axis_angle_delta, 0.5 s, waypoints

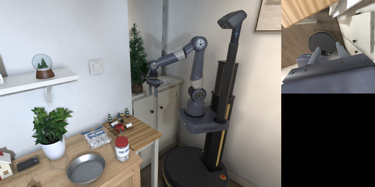R 389 -61 182, 0 -1 -100, 42 -91 1, 53. Base. Camera 667 1070 648, -15 -92 -37, -99 17 -2

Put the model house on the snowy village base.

position: 17.4 10.1 -2.2; rotation: 0.29 -0.03 0.96 3.2
base: 0.0 0.0 0.0
